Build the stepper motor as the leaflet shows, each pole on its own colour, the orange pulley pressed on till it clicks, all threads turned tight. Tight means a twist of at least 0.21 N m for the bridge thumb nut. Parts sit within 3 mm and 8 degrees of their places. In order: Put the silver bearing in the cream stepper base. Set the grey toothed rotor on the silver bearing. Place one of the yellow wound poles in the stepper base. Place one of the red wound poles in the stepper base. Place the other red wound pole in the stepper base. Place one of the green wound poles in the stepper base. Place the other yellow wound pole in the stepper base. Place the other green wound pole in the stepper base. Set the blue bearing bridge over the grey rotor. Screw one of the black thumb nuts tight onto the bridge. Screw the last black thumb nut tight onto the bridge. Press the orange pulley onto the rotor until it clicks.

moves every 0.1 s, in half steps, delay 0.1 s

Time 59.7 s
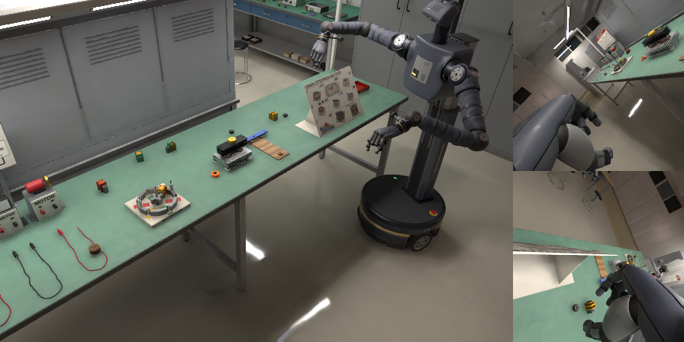C536 R585738835471596498493495400026t515518624i516575625m506544575r490540566l479539560e667702895 L630758644461588475586545525022t515480624i515427625m506457574r490460566l478461559e747748648

R510580570514468490500
R514578572512470486500
R516576574510470482500
R520572574506470478500
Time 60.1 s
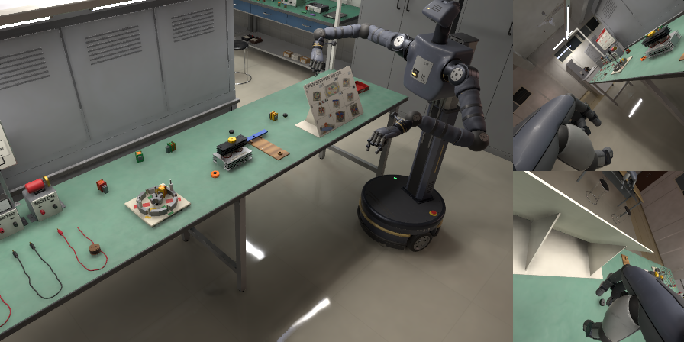C536 R588756851480598501517504401026t515518624i516575625m506544575r490540566l479539560e665706894 L630758644461588475586545525022t515480624i515427625m506457574r490460566l478461559e747748648

R524568572504472476500
R530560570502476478500
R534550566502482480500
R536534556502488488500
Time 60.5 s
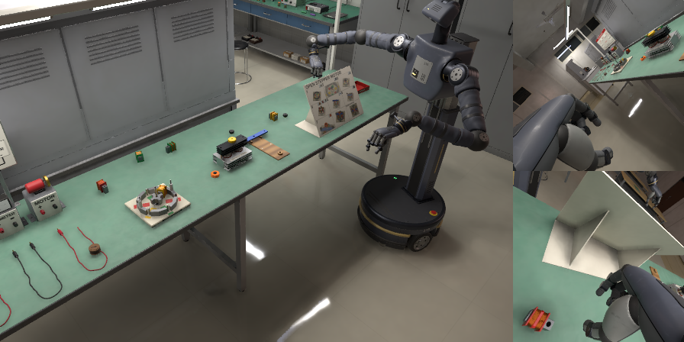C536 R593769865494600499535502406026t515518624i516575625m506544575r490540566l479539560e661712891 L630758644461588475586545525022t515480624i515427625m506457574r490460566l478461559e747748648

R532522542
R522512524
R508504508
hold
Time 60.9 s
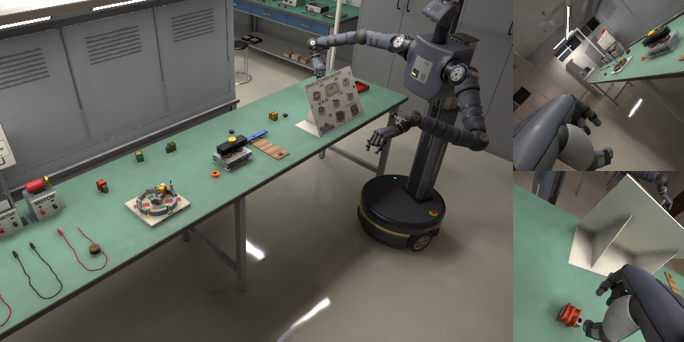C536 R600775874499600500540500408026t515518624i516575625m506544575r490540566l479539560e663712892 L630758644461588475586545524022t515480624i515427625m506457574r490460566l478461559e747748648

hold
R502534502500500498500
R506568506e488524490
R506572506
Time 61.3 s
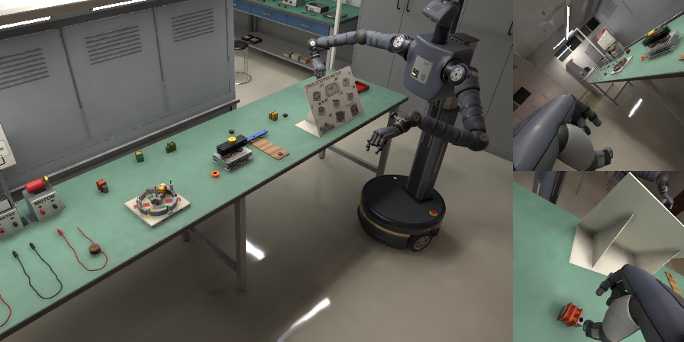C536 R600778874500600500540500408026t515518624i516575625m506544575r490540566l479539560e662713892 L630758643461588475586545525022t515480624i515427625m506457574r490460566l478461559e747748648

R502556504
R502546500
R502536500
R502526500
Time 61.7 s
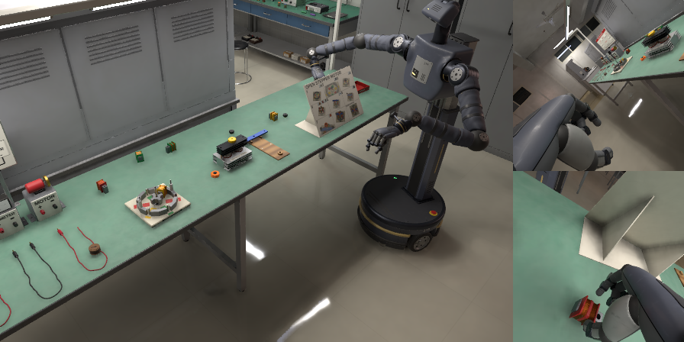C536 R601791875500600500540500408026t515518624i516575625m506544575r490540566l479539560e661718889 L630758644461588475586545525022t515480624i515427625m506457574r490460566l478461559e747748648

R500516500
R500508500
hold
hold
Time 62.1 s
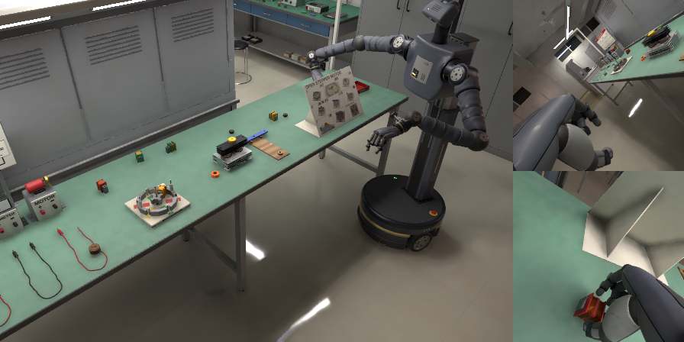C536 R601796875500600500540500408026t515518624i516575625m506544575r490540566l479539560e660721888 L630758644461588475586545525022t515480624i515427625m506457574r490460566l478461559e747748648

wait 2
R500500500t500505500i500497500
R500502500i500496500
Rt500505500i500496500
Rt499504500i499496500
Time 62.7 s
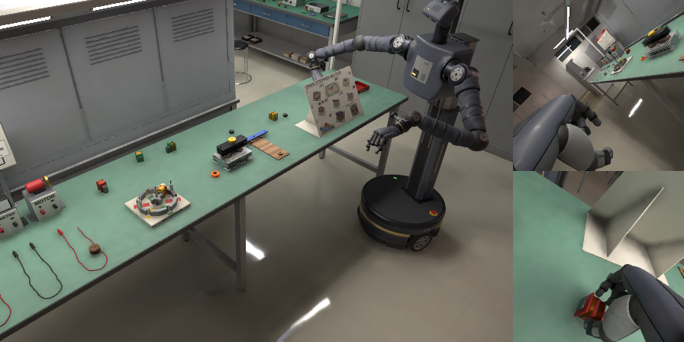C536 R601796875500600500540500408022t515521625i516573625m506544575r490540566l479539560e660721888 L630758644461588475586545525022t515480624i515427625m506457574r490460566l478461559e747748648

Rt499504500i499496500
Rt500499500i500496500
Ri500495500
Rt500501500i500499500
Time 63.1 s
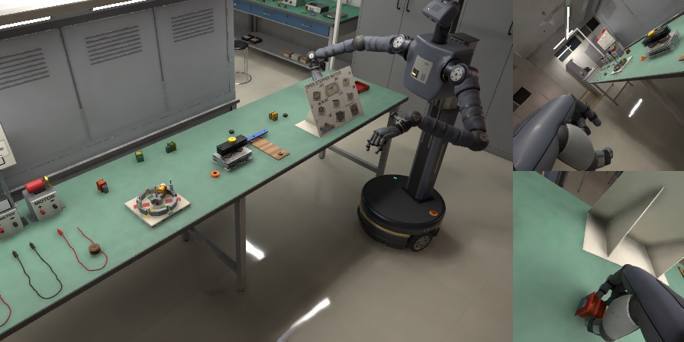C536 R601796875500600500540500408018t515523625i515569625m506543575r490540566l479539560e660721888 L630758644461588475586545525022t515480624i515427625m506457574r490460566l478461559e747748648

Rt501517496i502486496m500500498r500500499l500501499
R500498500t503533489i505472489m500500497r500500497l501500497
R500492500t505541482i507462481m500500497l501500497
R500482500m500500497r500500497l501500497
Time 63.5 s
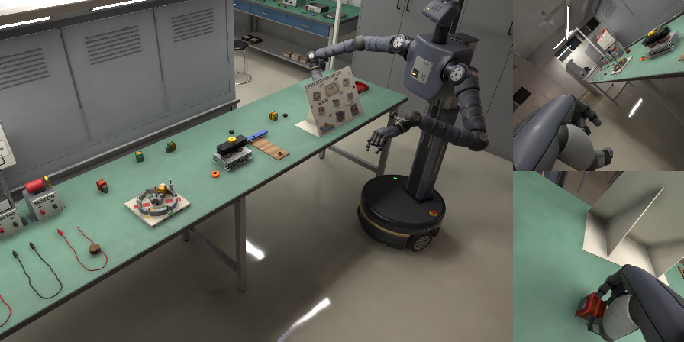C536 R601796875500600500540500408013t514527624i521566626m506544572r490540564l479539558e660721888 L630758644461588475586545525022t515480624i515427625m506457574r490460566l478461559e747748648

R500468500i502462480m500500497r500500497l501500497
R500456498t509538482m500500497r500500497
R492440484508504498500m500500497r500500497l500500498
R482428468518506498500
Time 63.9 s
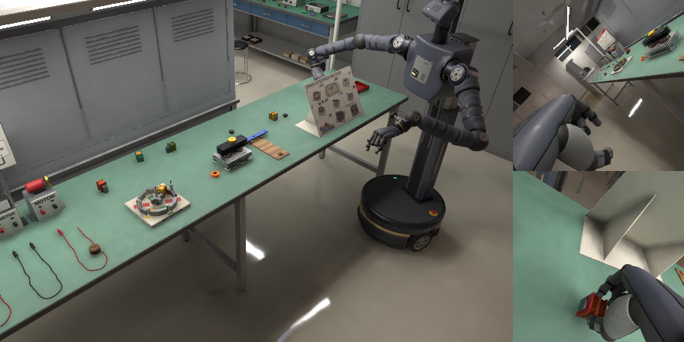C536 R601788875501600501539501408012t515528624i516566625m506544569r491540560l480539554e661716890 L630758644461588475586545524022t515480624i515427625m506457574r490460566l478461559e747748648

R474418456526508500500m500500497r500501497l500501498
R470408450528512504500
R466404448528518508500t503538483m500500497
R468406448528522512500m500501498r499501499l500501499
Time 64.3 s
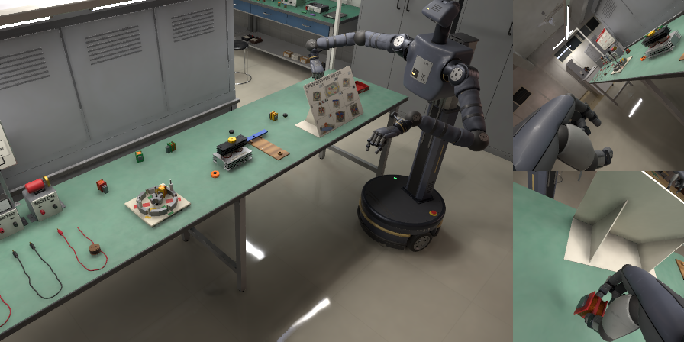C536 R595770866500598520532519407012t518528624i515567625m506544565r491541557l479540552e659712890 L630758644461588475586545525022t515480624i515427625m506457574r490460566l478461559e747748648

R468408446524528516500
R470408444520532520500
R472408442516536524500m500501499r500501499l500501499e480486488
R476410440512538526500e478486486
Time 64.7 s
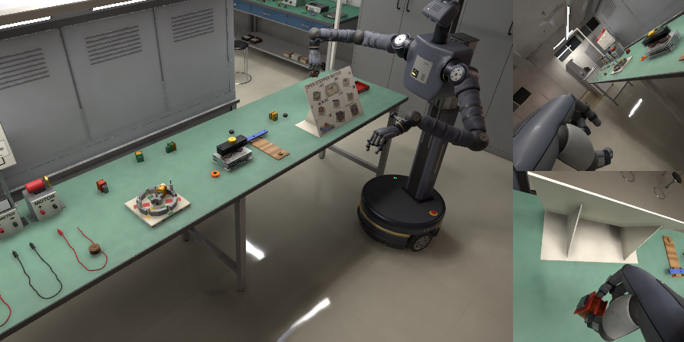C536 R587749855494592538507538408013t517528624i515567625m506545563r490542557l479541551e655710887 L630758644461588475586545525022t515480624i515427625m506457574r490460566l478461559e747748648

R480410438506542528500e478494484
R486412436500544530500t502538482r500501500
R492416438492544532500
R496420438486544532500
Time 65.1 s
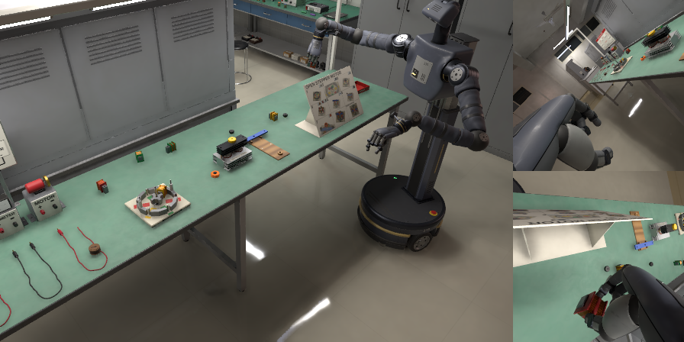C536 R583730841488589544470539413013t517528624i515567625m506545563r490543556l478542551e650709884 L630758644461588475586545525022t515480624i515427625m506457574r490460566l478461559e747748648

R502426442482542530500
R506432446478538528500
R510436448476536526500
R514440450472534524500
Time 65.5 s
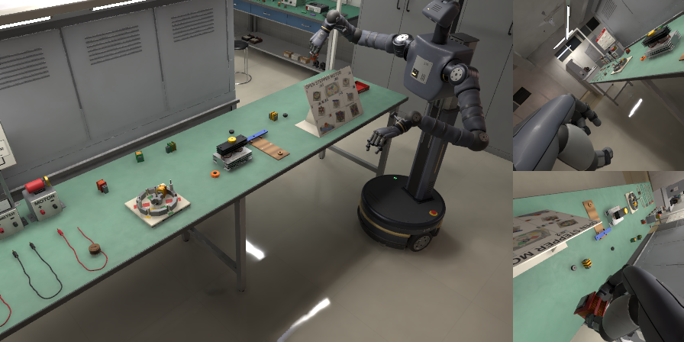C536 R583714829480591536438516423013t517528624i515567625m506545563r490543556l478542551e648708882 L630758644461588475586545525022t515480624i515427625m506457574r490460566l478461559e747748648

R518444452470530524500
R520446454468528522500
R522448456464526520500t501538482
R524450456462522520500
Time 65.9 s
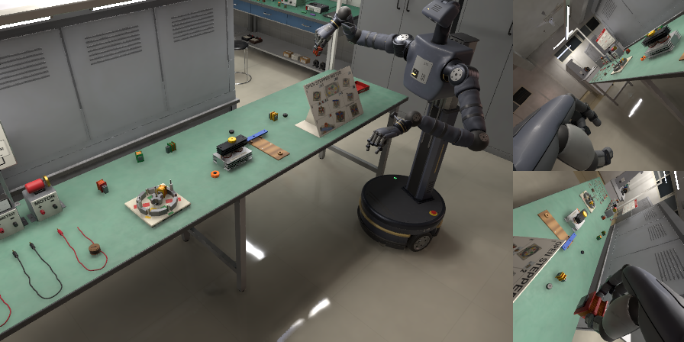C536 R586704819471593522423491437013t517528624i515566625m506545563r490543556l478542551e647708881 L630758644461588475586545525022t515480624i515427625m506457574r490460566l478461559e747748648

R528456460464520516500
R528460466466516514500
R522468472472512512500
R518478480478508508500
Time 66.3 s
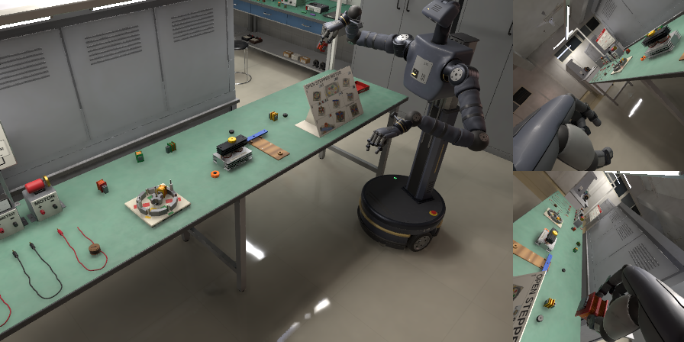C536 R591694809461592502417466456013t513528624i515566625m506545563r490543556l478542551e646708880 L630758644461588475586545525022t515480624i515427625m506457574r490460566l478461559e747748648

R510486490488504504500
Rt506538483
hold
hold
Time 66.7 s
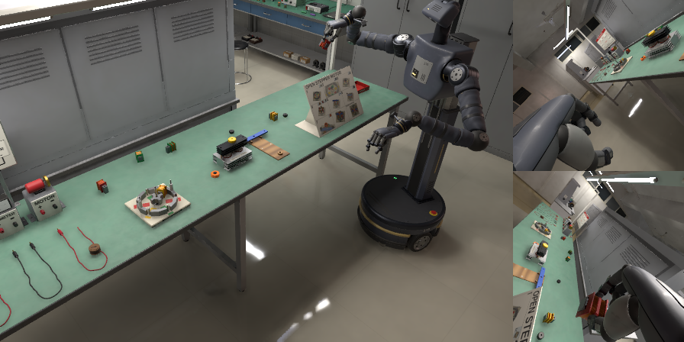C536 R593690806457590494417458463013t513528624i515566625m506545563r490543556l478542551e646708880 L630758644461588475586545525022t515480624i515427625m506457574r490460566l478461559e747748648

B499500501
B496500509
B489500525
R504498498 L504498498 B480499543
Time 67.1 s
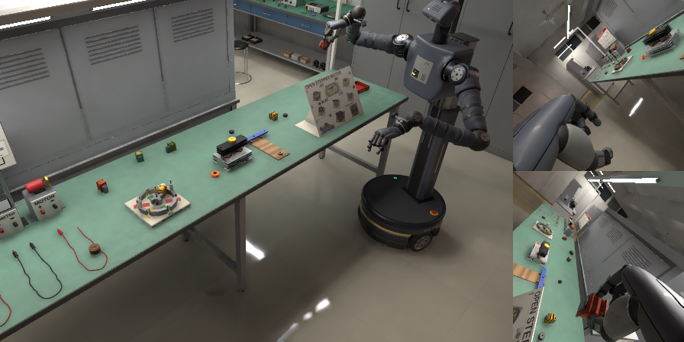C536 R593691804458590493418458461013t513527624i515566625m506545563r490543556l478542551e645708879 L633758642461588474585545526022t515480624i515427625m506457574r490460566l478461559e748748649

R508496496t507538483 L508498498 B474499557
R512494496 L510496498 B471498563
L506498500 B470498565
B472498560
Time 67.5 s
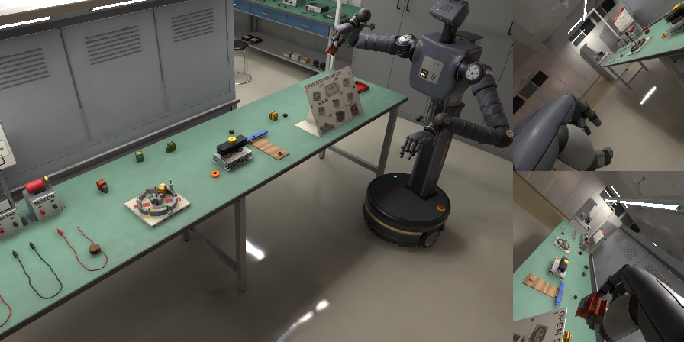C536 R603691779460590485427458445013t514527624i515566625m506545563r490543556l478542551e638708863 L675758629467588467578545543022t515480624i515427625m506457574r490460566l478461559e788748660

B476499550
B482499536
R496498502 L496500500 B490500520
L494500500 B499500506
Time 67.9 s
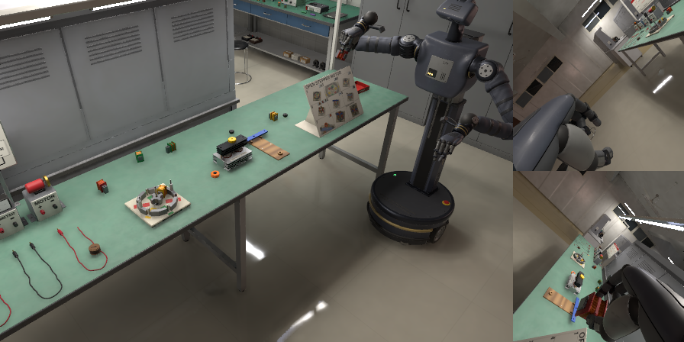C536 R611690767461590480434458437013t514527624i515566625m506545563r490543556l478542551e635708854 L700758626471588463573546551022t515480624i515427625m506457574r490460566l478461559e808748670

R494502502 L492502500 B506500500
B511500500
B516500502
B521500503
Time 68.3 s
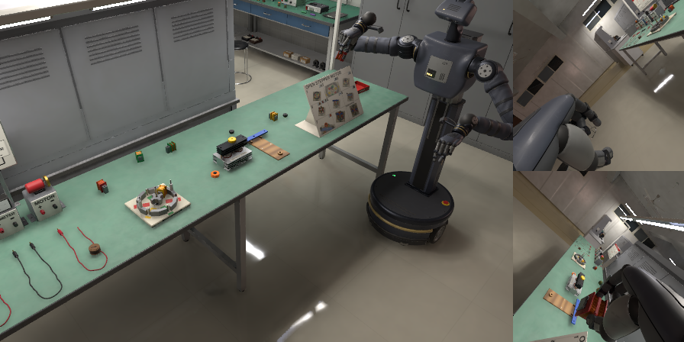C536 R608691766462590480434458437013t514527624i515566625m506545563r490543556l478542551e634708853 L696758624471588463573545551022t515480624i515427625m506457574r490460566l478461559e806748668

B526500504
B531500505
B537500506
B541500506
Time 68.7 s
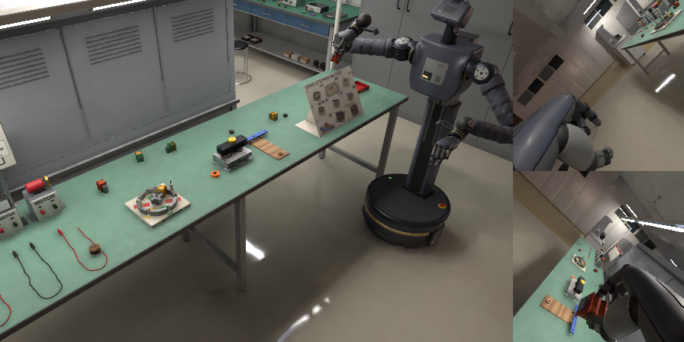C536 R599691756462590480435458437013t514527624i515566625m506545563r490543556l478542551e625708845 L689758616472588463572545552022t515480624i515427625m506457574r490460566l478461559e798748661

B545500507
B549500507
B554500507
B557500508
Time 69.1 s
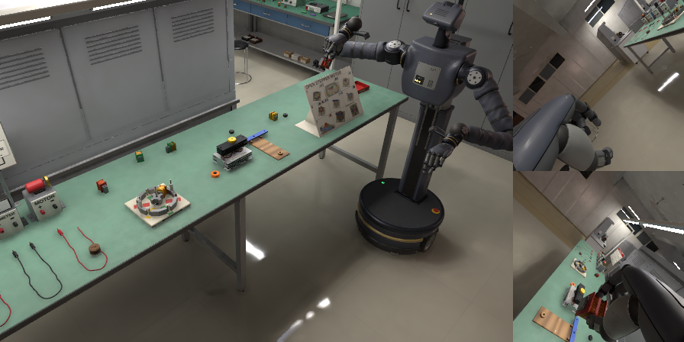C536 R582691737462590479436458435013t514527624i515566625m506545563r490543556l478542551e604708824 L675758598472588462571545554022t515480624i515427625m506457574r490460566l478461559e782748645

B560501509
R500498498 B563501509
Rt507539482 B566500507
B568500507
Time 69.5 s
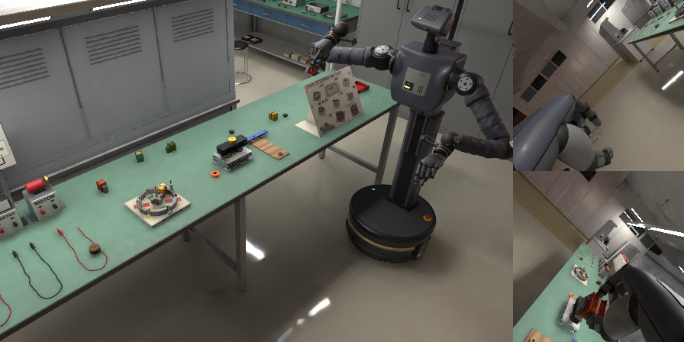C536 R562691714463590478438458434013t515527624i515566625m506545563r490543556l478542551e582708802 L659758578473588461570545556022t515480624i515427625m506457574r490460566l478461559e764748627

B570501510
B571501511
B572501508
B573501508
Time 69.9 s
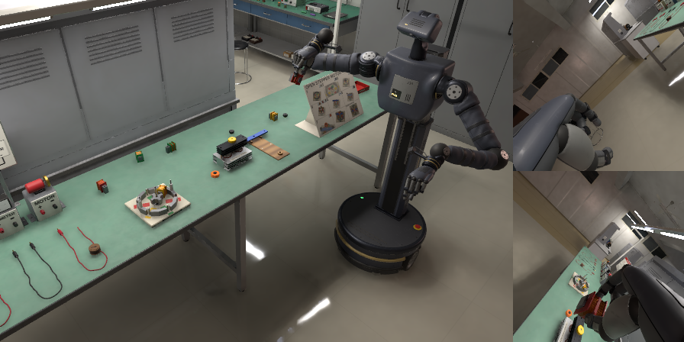C536 R541691687464590477440458432014t517527624i515566625m506545563r490543556l478542551e558708776 L641758554475588461568545558022t515480624i515427625m506457574r490460566l478461559e746748607

Rt503539482 B574501509
B573501509
B572501509
B572500508
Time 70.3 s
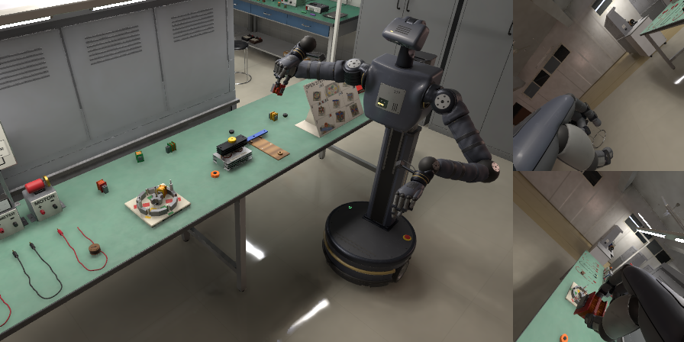C536 R522691662464590476442458430014t517527624i515566625m506545563r490543556l478542551e540708755 L626758532476588460566545560022t515480624i515427625m506457574r490460566l478461559e731748590

B571500508
B568501510
B566501510
B564500507
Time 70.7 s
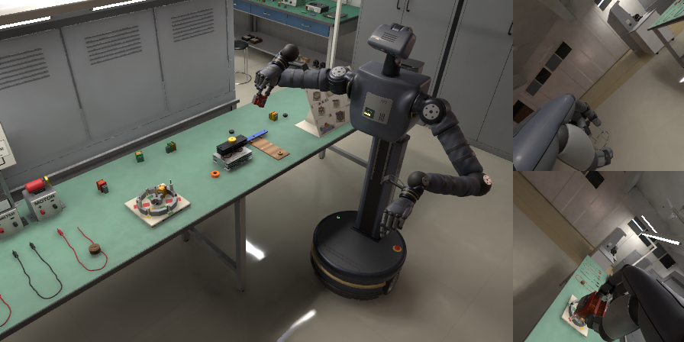C536 R500691632465590475444458428014t517527624i515566625m506545563r490543556l478542551e512708722 L608758505477588459565545562022t515480624i515427625m506457574r490460566l478461559e709748564

Rt502539482 B561500506
B557500508
B554501508
B551501507
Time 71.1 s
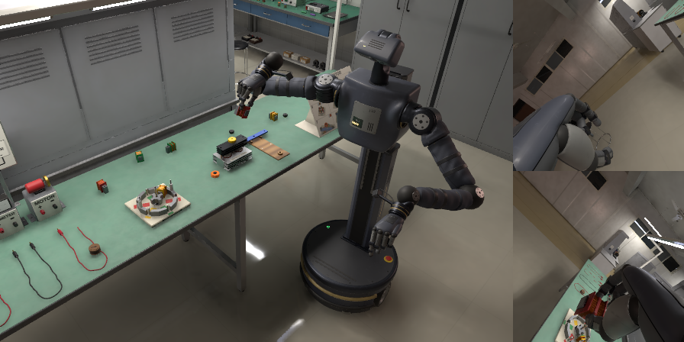C536 R485691612466590474445458427014t516527624i515566625m506545563r490543556l478542551e499708705 L596758487478588459564545563022t515480624i515427625m506457574r490460566l478461559e698748550

B547500505
B542500504
B537500505
B532500505
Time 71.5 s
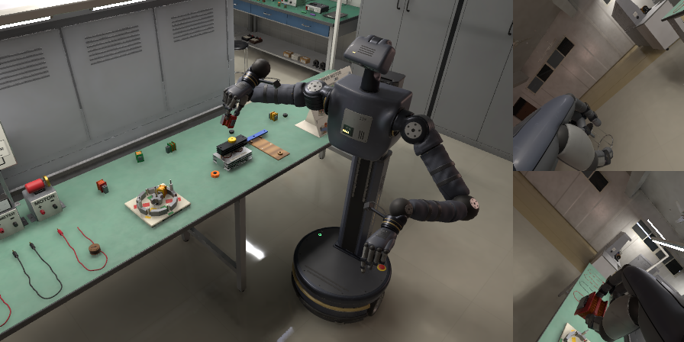C536 R474691594466590474447459426014t516527624i515566625m506545563r490543556l478542551e485708686 L587758471479588459562545564022t515480624i515427625m506457574r490460566l478461559e687748535

B527500504
B523500504
B518500502
B512500501
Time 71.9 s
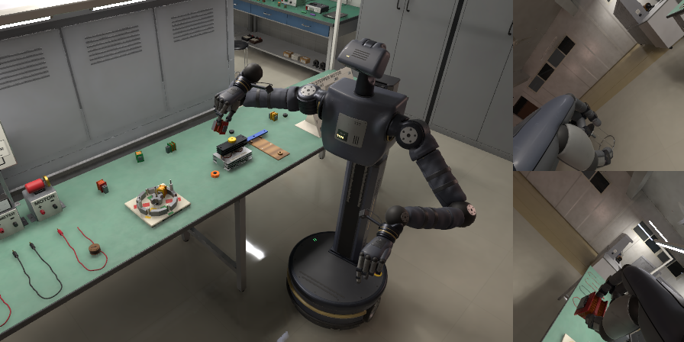C536 R467691583466590473447458426014t516527624i515566625m506545563r490543556l478542551e476708675 L581758462479588458562545565022t515480624i515427625m506457574r490460566l478461559e680748526

B506500501
B503500499
B507500495
B516500489
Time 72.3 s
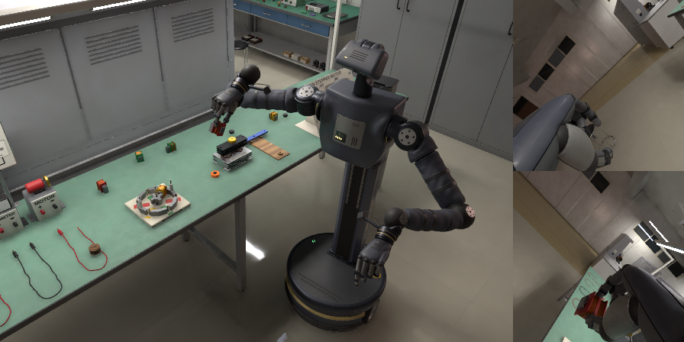C536 R466690582466590473447458426014t516527624i515566625m506545563r490543556l478542551e473708671 L579758460479588458562545564022t515480624i515427625m506457574r490460566l478461559e677748522

B525500483
Rt502538482 B533499478
B541499472
L498500500 B548499469
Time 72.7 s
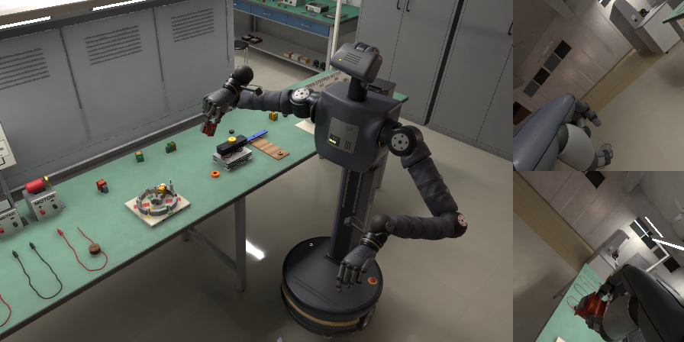C536 R453691580464590476443458430013t515527624i515566625m506545563r490543556l478542551e468708669 L559758451476588460566545560022t515480624i515427625m506457574r490460566l478461559e661748507

R500498502 B554498465
R498500500 B559498461
L496502500 B564498459
B567498458
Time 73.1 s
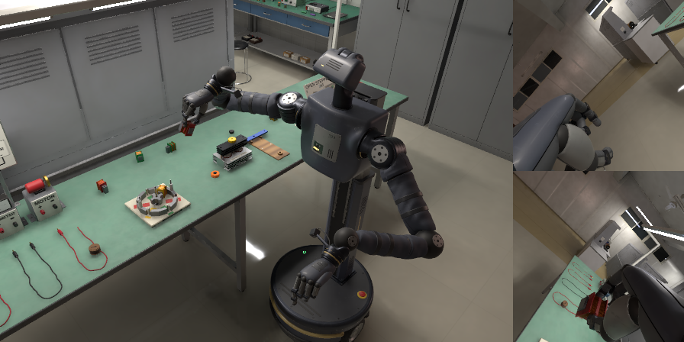C536 R435691579462590479436458436013t513527624i515566625m506545563r490543556l478542551e460708668 L527758440472588462571545553022t515480624i515427625m506457574r490460566l478461559e638748489

B568497455
B568497455
L500498502 B568497456
Rt506538483 B566497458
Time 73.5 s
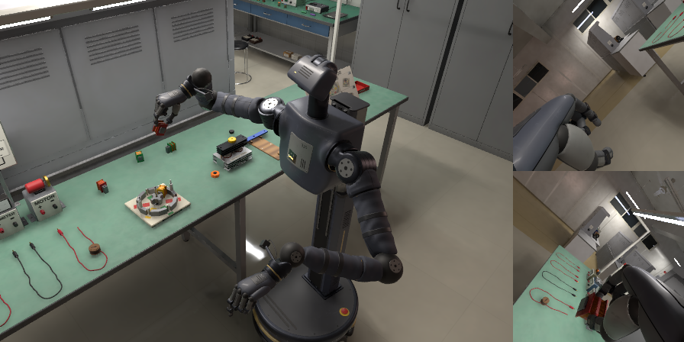C536 R409691581460590485428458445013t513527624i515566625m506545563r490543556l478542551e446708665 L481758431467588467578545543022t515480624i515427625m506457574r490460566l478461559e599748464

B563497459
B559498462
B555498466
B549498469
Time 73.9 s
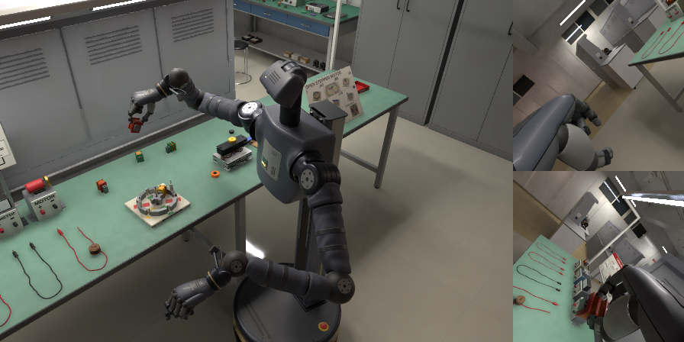C536 R384691586458590490421458456013t514527624i515566625m506545563r490543556l478542551e431708664 L435758428463588471583545532022t515480624i515427625m506457574r490460566l478461559e551748443

B541499473
B533499480
B525499484
R506494500 L508496500 B517499489
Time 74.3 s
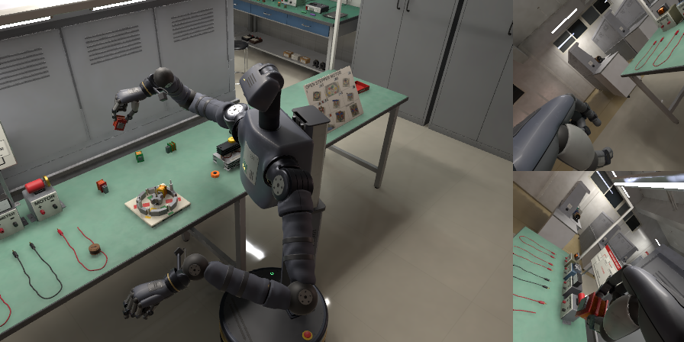C536 R371691590458590493418459461013t514527624i515566625m506545563r490543556l478542551e424708665 L411758429461589474586545526022t515480624i515427625m506457574r490460566l478461559e528748435

B508499495
R506496500
Rt507538483
hold
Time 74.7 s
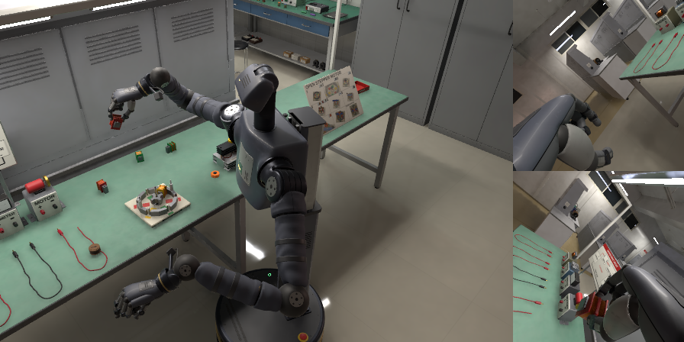C536 R370691591457590494418458462013t514527624i515566625m506545563r490543556l478542551e422708665 L409758428461588474586545525022t515480624i515427625m506457574r490460566l478461559e525748434

hold
hold
hold
hold
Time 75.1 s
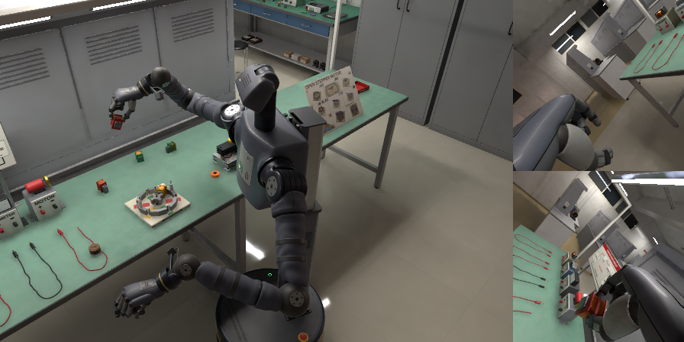C536 R370691591457590494417458462014t516527624i515566625m506545563r490543556l478542551e423708665 L408758429461588474586545525022t515480624i515427625m506457574r490460566l478461559e525748434

R492510500506490500500 B500500500
R478526502512478500500
R478552504516466502500
R486574506520456504500
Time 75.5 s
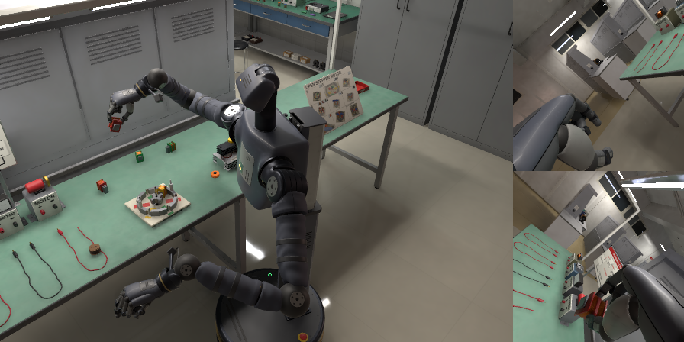C536 R367697591458591495425462447014t516527624i515566625m506545563r490543556l478542551e427709669 L408758429461588474586545525022t515480624i515427625m506457574r490460566l478461559e525748434

R496586508524450508500
R504592508524448508500
R508598506524450506500
R508598506524450502500
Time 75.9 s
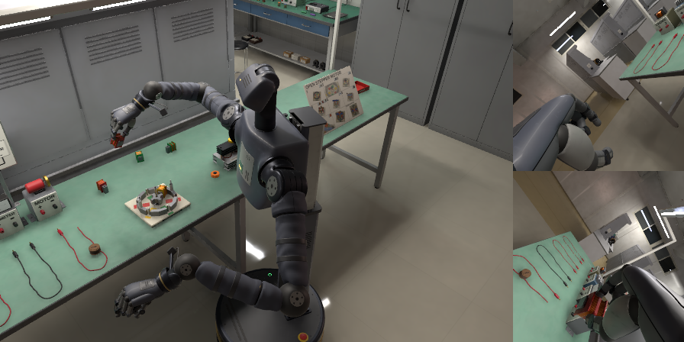C536 R367718593456590495452472417014t516527624i515566625m506545563r490543556l478542551e441704679 L409758429461588474586545525022t515480624i515427625m506457574r490460566l478461559e525748434

R510598506524452500500
R510598508522454500500
R514596510522454498500
R518594510522456496500
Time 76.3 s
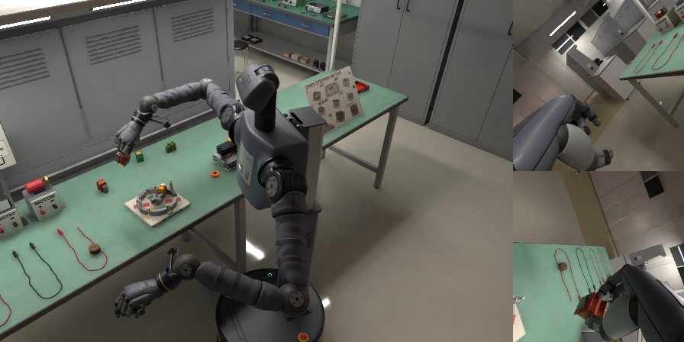C536 R369740595458591495485488402014t516527624i515566625m506545563r490543556l478542551e443704680 L409758429461588474586545525022t515480624i515427625m506457574r490460566l478461559e525748434

R516594508520458484500t503539482
R516592508518460470500
R514584506516462462500
R514572506512466460500e452566450
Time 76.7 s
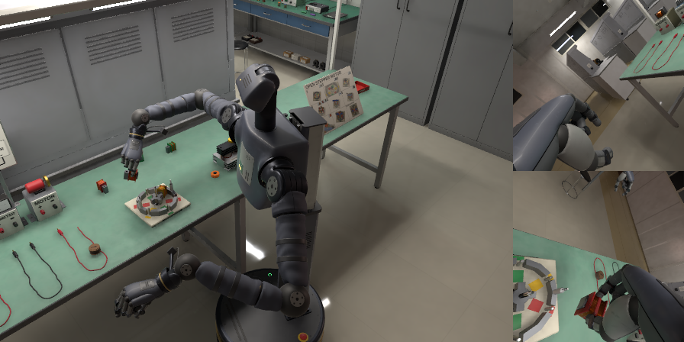C536 R373761596478598497515501401014t515527624i515566625m506545563r490543556l478542551e435718673 L409758429461588474586545525022t515480624i515427625m506457574r490460566l478461559e525748434

R514558504508474464500e460546456
R512544504506482472500
R508532502504490484500
R504526500
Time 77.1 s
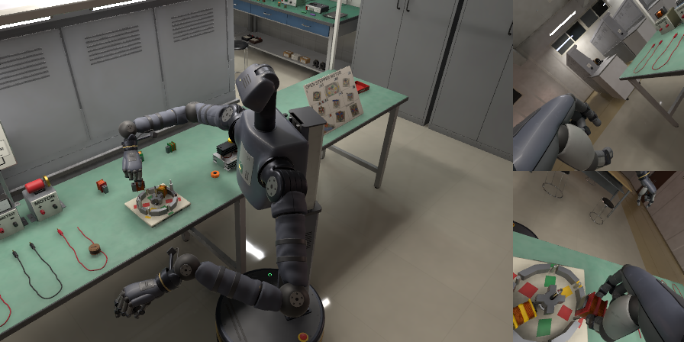C536 R376772597500600500530500404013t515527624i515566625m506545563r490543556l478542551e429726666 L409758429461588474586545525022t515480624i515427625m506457574r490460566l478461559e525748434

R502518500
R500508500
R500502500
hold
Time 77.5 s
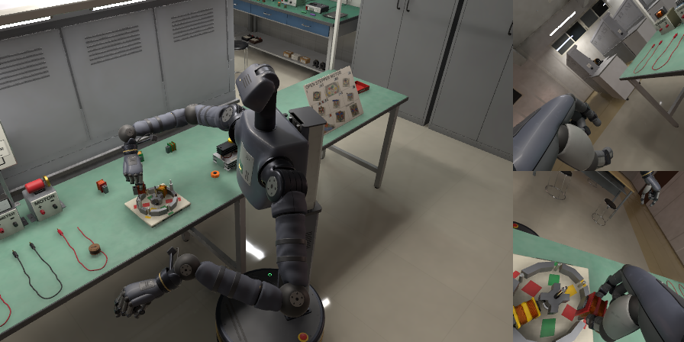C536 R376775597500600500529500404013t515527624i515566625m506545563r490543556l478542551e429727666 L409758429461588474586545525022t515480624i515427625m506457574r490460566l478461559e525748434

hold
hold
R506510498500504500500
R510522496500506498500
R508524496
